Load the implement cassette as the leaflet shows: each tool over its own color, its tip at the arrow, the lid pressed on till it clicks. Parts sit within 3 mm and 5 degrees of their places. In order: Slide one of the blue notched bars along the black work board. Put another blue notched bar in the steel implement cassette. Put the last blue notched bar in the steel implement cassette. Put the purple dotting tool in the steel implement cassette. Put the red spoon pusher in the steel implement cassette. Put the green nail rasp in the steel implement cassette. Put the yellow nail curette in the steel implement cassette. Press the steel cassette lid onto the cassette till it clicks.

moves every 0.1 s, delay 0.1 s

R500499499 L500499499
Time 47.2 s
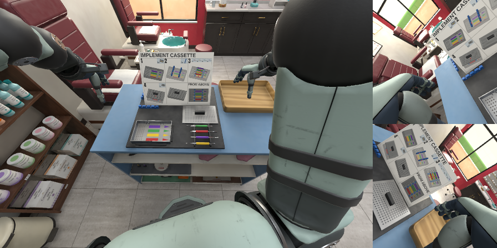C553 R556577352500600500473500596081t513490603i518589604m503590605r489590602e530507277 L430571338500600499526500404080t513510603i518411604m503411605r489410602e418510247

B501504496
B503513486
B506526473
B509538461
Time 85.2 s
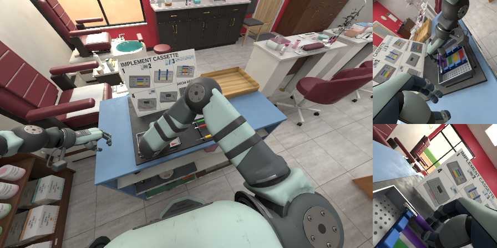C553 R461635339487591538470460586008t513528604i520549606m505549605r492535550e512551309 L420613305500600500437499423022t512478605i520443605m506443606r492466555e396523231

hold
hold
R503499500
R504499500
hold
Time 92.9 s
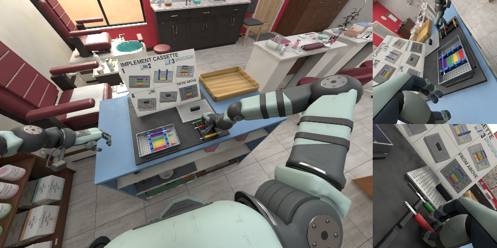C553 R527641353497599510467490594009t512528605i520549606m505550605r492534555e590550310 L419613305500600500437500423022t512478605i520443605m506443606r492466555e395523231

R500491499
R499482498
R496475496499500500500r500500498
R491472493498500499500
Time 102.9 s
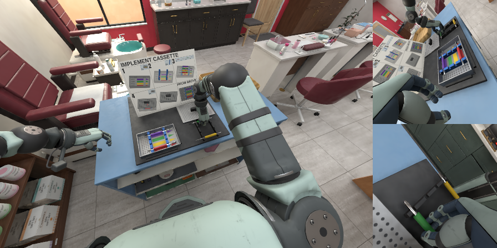C553 R524641361491596526532527409009t512528605i521550606m506550606r492534555e528546315 L419613305500600500437500423022t512478605i520443605m506443606r492466555e395523230

Rt501508497i498495498m499497498r500500498
R501495500i499495498
R501486500r500500497
R498477498500504500500
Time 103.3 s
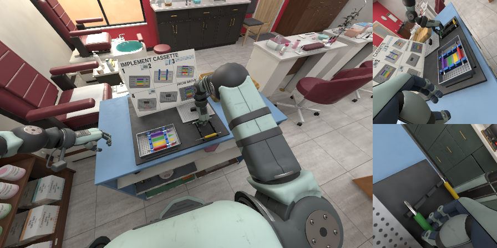C553 R524640361491596526532527409008t512529605i520549606m505550605r492534554e528546315 L419613305500600500437500423022t512478605i520443605m506443606r492466555e395523230

R494472495498511499500
R487475492496520499500r500500498
R480485490495530500500
R476493489493537500500
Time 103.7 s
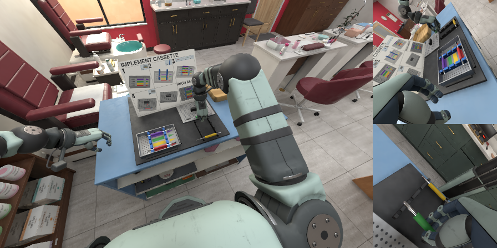C553 R521629360496597524517524404008t512529605i521548606m505550605r492534552e532540314 L419613305500600500437500423022t512478605i520443605m506443606r492466555e395523231

R475497489492538501500r500501499
R476499488493538502500
R476500487494538503500
R476499487494538504500
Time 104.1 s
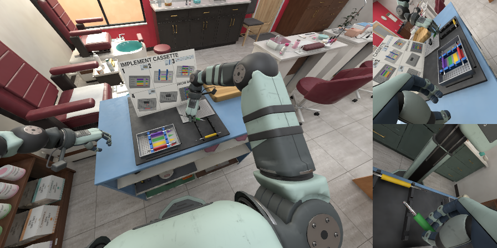C553 R510628354505599513461514409008t512529605i521548606m505550605r492534550e543541316 L419613305500600500437500423022t512478605i520443605m506443606r492466555e395523230

R476499487494539505500
R476499488495539506500
R477499488497538507500
R477499487498538507500
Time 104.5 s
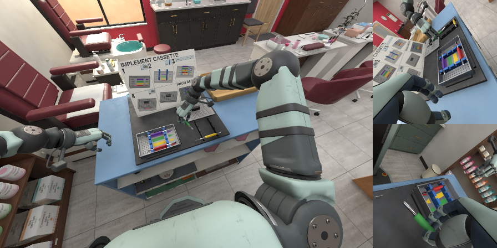C553 R498628349503600501416503447008t512529605i521548606m505550605r492535550e554540317 L419613305500600500437500423022t512478605i520443605m506443606r492466555e395523230

R476499486498539508500
R476499486499539508500
R477499487501538507500
R477500486502538507500
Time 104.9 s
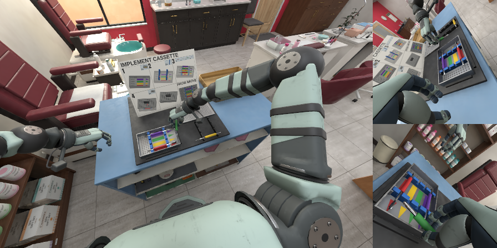C553 R488628344493600499400493496008t512529605i521548606m505550605r492535550e562537315 L419613305500600500437500423022t512478605i520443605m506443606r492466555e395523230

R476500486503539507500
R477500487503537506500
R480500489504533505500e454495496
R481500490505530504500e446498493
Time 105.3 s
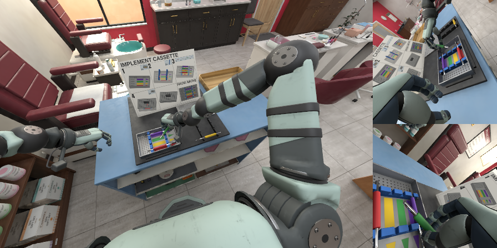C553 R476628338484598510420481557008t512529605i521548606m505549605r492535550e552534314 L419613305500600500437499423022t512478605i520443605m506443606r492466555e395523231

R482502490505528503500e433501487
R482505490505527503500
R483507491505526503500
R489512493504519502500e452524488
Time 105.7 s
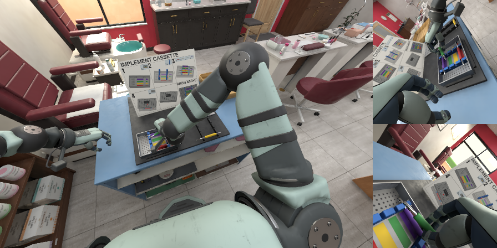C553 R468629334486596523451473583008t512529605i521548606m505550605r492535550e525534308 L419613305500600500437500423022t512478605i520443605m506443606r492466555e395523231

R495515496502510501500
R500510499
hold
R501500500501501500500
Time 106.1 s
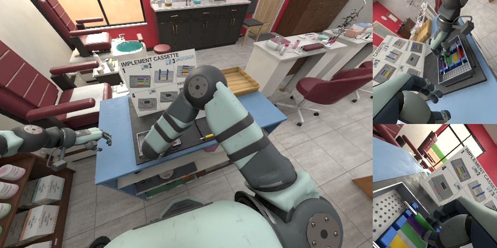C553 R465634332489595529467469589008t512529605i521548606m505549605r492535550e512542305 L420613306500600500437500423022t512478605i520443605m506443606r492466555e396523231

R500499499
hold
R501500499
R501502500499502500500
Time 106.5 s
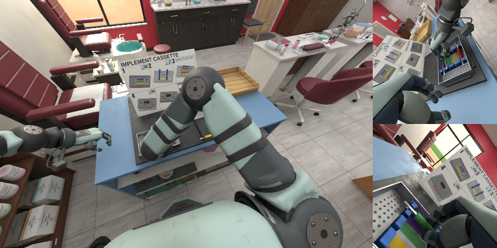C553 R465634333489595530468468589008t512529605i521548606m505549605r492535550e511542304 L419613306500600500437500423022t512478605i520443605m506443606r492466555e396523231

R500504500499504500500
R500504499
R500504498e501509506
R501505499e504511509
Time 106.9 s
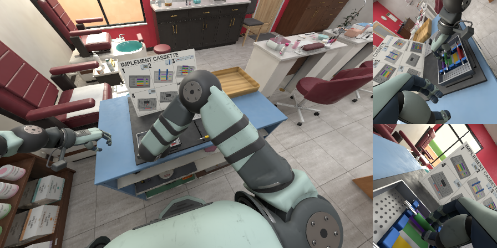C553 R464636333490595529471469591008t512529605i521548606m505549605r492535550e509544304 L419613306500600500437500423022t512478605i520443605m506443606r492466555e395523231

R502505500500500501500e502510506
R502505499e501507504
R501505499e501507504
R501505499500500500500
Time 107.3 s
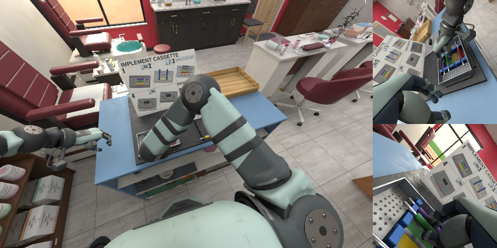C553 R464638332490595529471469591008t512529605i521548606m505550605r492535550e510548306 L420613306500600500437500423022t512478605i520443605m506443606r492466555e396523231

R501503499
hold
hold
hold
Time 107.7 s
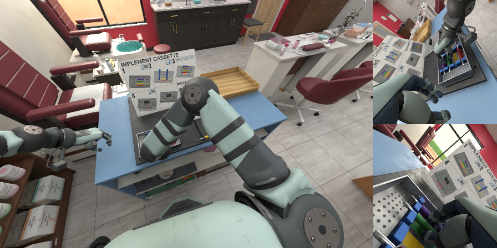C553 R464640333490595529471469591008t512529605i521548606m505550605r492535550e510550307 L420613306500600500437500423022t512478605i520443605m506443606r492466555e396523231

hold
hold
R502499499
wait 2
Rt501507498m500498499r500500499
Rt500503499i499498499m500499499
Rt500499500i500501500m500501500r500500501
Rr500500501
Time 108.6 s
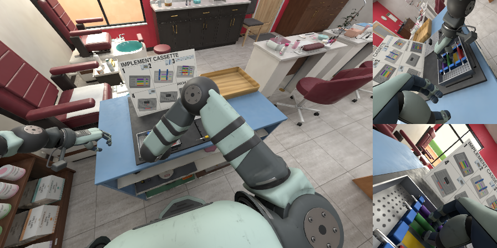C553 R464640333490595529471469591009t512528605i520549606m505550605r492535549e510550307 L420613306500600500437500423022t512478605i520443605m506443606r492466555e396523231

Rt500499500i500501500m500501500
Ri500501500m500501500
Rt500498500i500502500m500502500
Ri500502500m500502500
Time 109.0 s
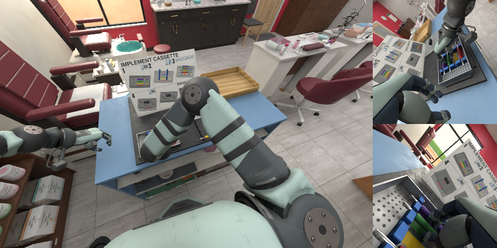C553 R464640333490595529471469591011t512527605i521550606m505551605r492535550e510550307 L420613306500600500437500423022t512478605i520443605m506443606r492466555e396523231

Ri500502500m500501500
Ri500503500r500500501
Rt501500500
R501498499
R501495499
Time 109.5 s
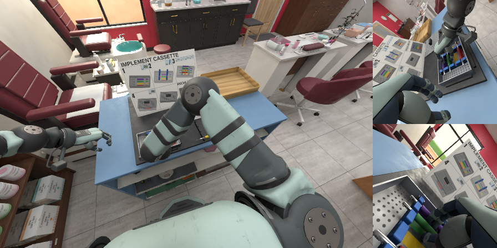C553 R464640333490595529471469591015t512525605i521553606m505553605r492535551e510550307 L420613306500600500437500423022t512478605i520443605m506443606r492466555e396523231

R502489499r500499502
R502483500i499499500r500499503
R507479500499493500500
R514476500499484499500r500500502
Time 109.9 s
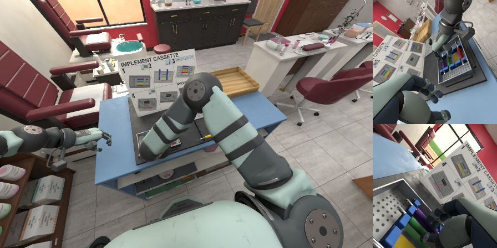C553 R465637333490595529471469591015t512525605i521554606m505553605r492534552e512546307 L420613306500600500437500423022t512478605i520443605m506443606r492466555e396523231

R520481500499479499500i500499499
R522491500498476500500r500500501
R521496500498475500500
R521497501499475499500
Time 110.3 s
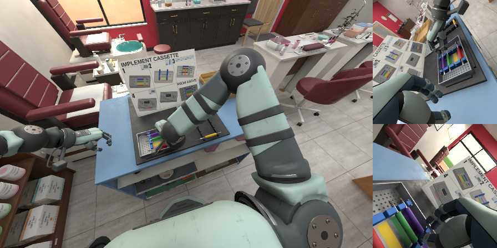C553 R470629333485596524450472581015t512525605i520553605m505553605r492534555e536537314 L420613306500600500437500423022t512478605i520443605m506443606r492466555e396523231

R522498501499474499500e564506503
R522499500498472500500e556507498
R525498501499468500500e552511496
R529499502499464499500e545511494
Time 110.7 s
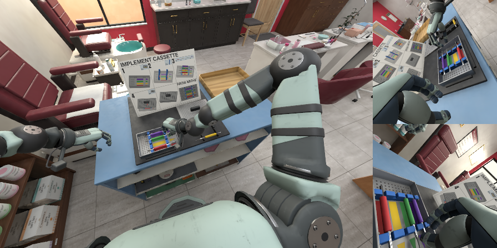C553 R480628333478597513419475553014t512525605i520552605m505553605r492534555e563539315 L419613305500600500437500423022t512478605i520443605m506443606r492466555e395523230

R532500502499462498500e531509494
R532500502500461498500
R531500502500461498500
R531500502500462497500
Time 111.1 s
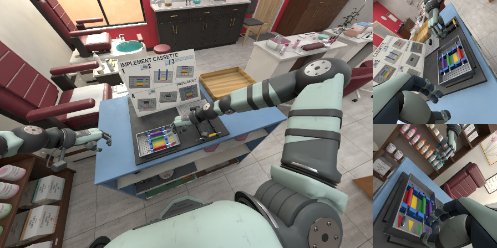C553 R493628334477597500403477501015t512525605i520552605m505553605r492534555e578542313 L419613305500600500437500423022t512478605i520443605m506443606r492466555e395523231

R531501501500462497500
R530501501501462497500
R531501501501461497500
R531500501501461497500
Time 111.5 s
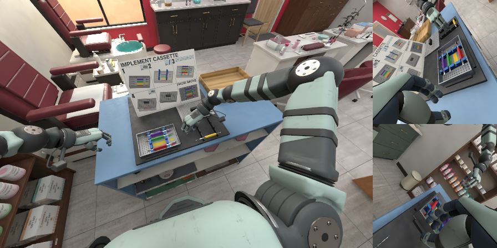C553 R506628334483598490417481447015t512525605i520552605m505553605r492534555e573542314 L419613305500600500437500423022t512478605i520443605m506443606r492466555e395523231

R530500500502462497500
R530500500502462498500
R530500500502462498500
R531501500502462498500
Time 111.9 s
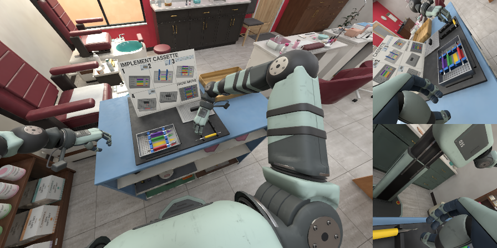C553 R520628335493599486460485409015t512525605i520552605m505553605r492534555e559539316 L419613305500600500437500423022t512478605i520443605m506443606r492466555e395523230

R530501500502463499500
R528501500503465500500
R523502499502472500500
R516503499501480499500
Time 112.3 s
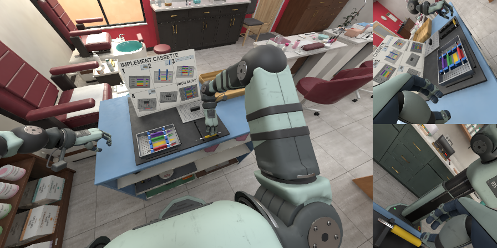C553 R533628335501599488515488402015t512525605i520552605m505553605r492534555e539536313 L419613305500600500437499423022t512478605i520443605m506443606r492466555e395523230

R509503499501489500500e480508498
hold
hold
hold
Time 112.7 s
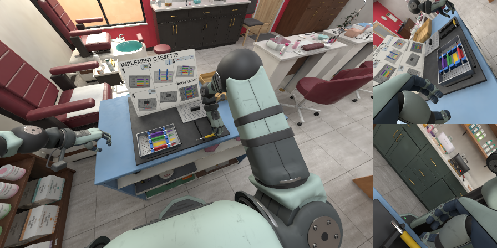C553 R537629335503599490534490406015t512525605i520552605m505553605r492534555e529537311 L419613305500600500437500423022t512478605i520443605m506443606r492466555e395523230

R499504501t500499500i500501500m500501500
R497509502i500502500m500502500
R496513503
R494516504500500499500
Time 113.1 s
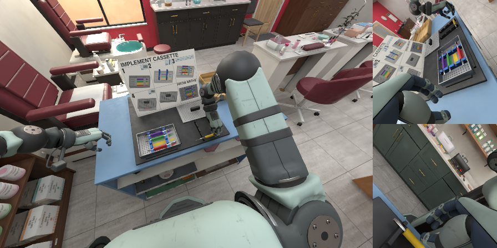C553 R537631336503599490533490406016t512525605i520553605m505553605r492534555e529539313 L419613305500600500437500423022t512478605i520443605m506443606r492466555e395523231

R495516502
R497514499
R497512497
R498509496
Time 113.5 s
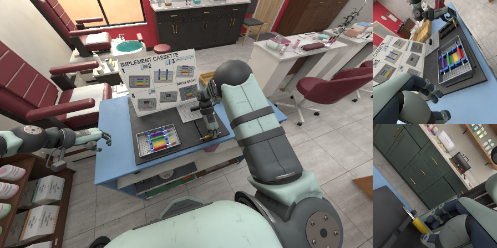C553 R534638337504599490533489406017t512524605i520554605m505555605r492534555e528545315 L419613305500600500437500423022t512478605i520443605m506443606r492466555e395523230

R499505497
hold
hold
hold
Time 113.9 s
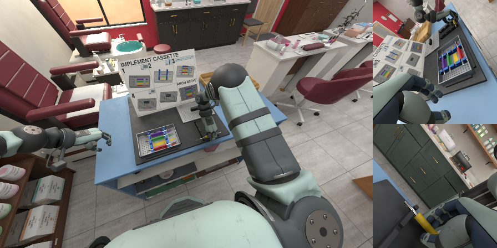C553 R533641336504599490533489406017t512524605i520554605m505555605r492534555e527546315 L419613305500600500437500423022t512478605i520443605m506443606r492466555e395523230

Rt500505500i500498500m500496500
Rt500506500i500496500m500495500
Rm500495500
Rt500506500i500496500m500495500
Rt500501499i500496500m500500499
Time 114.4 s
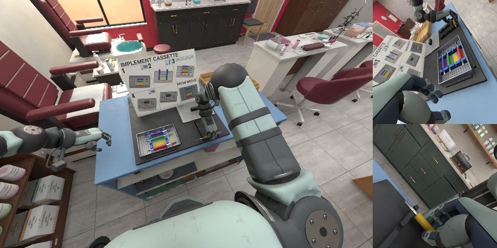C553 R533641336504599490533489406010t512529605i520551605m505551606r492534555e527546315 L419613305500600500437500423022t512478605i520443605m506443606r492466555e395523230

Rt501503499i500499500m500498499
Rt501507497i499498499m500496498r500500499
Rt501508498i499499499m500496499r500500497
R502495499
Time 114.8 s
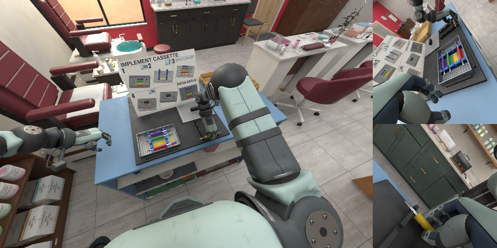C553 R533641336504599490533489406008t513529604i520550605m505550605r492534555e527546315 L419613305500600500437500423022t512478605i520443605m506443606r492466555e395523230

R502486499i500498499
R498478499500504500500r500500498
R494472498500510500500t500506498i500497499
R488475497499519500500
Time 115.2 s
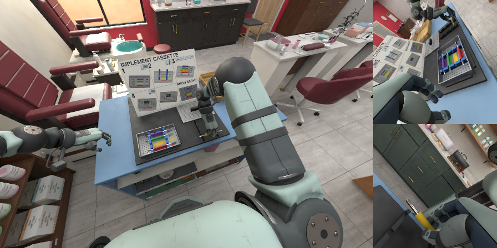C553 R532634336504599490529489405008t513530605i520551605m505550606r492534552e529542314 L419613305500600500437500423022t512478605i520443605m506443606r492466555e395523230

R480485496499529500500r500501498
R475493496499536500500
R474497495498539500500
R473499495499539501500
